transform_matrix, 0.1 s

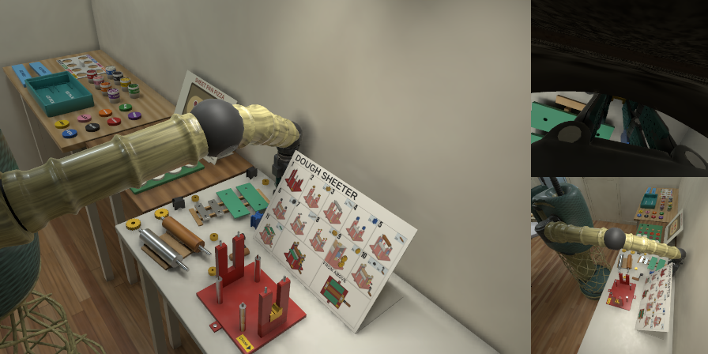R 916 115 36, 3 1 -100, 15 -99 -1, 23. Base. Camera 341 -882 913, 36 73 -58, 91 -42 3
matrix: 0.988 0.150 0.035 0.916 0.150 -0.989 0.013 0.115 0.036 -0.007 -0.999 0.036; gripper: 0.023
base: 0.000 0.000 0.000

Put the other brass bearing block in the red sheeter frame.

matrix: 0.988 0.150 0.037 0.903 0.150 -0.989 0.012 0.117 0.038 -0.006 -0.999 0.054; gripper: 0.010
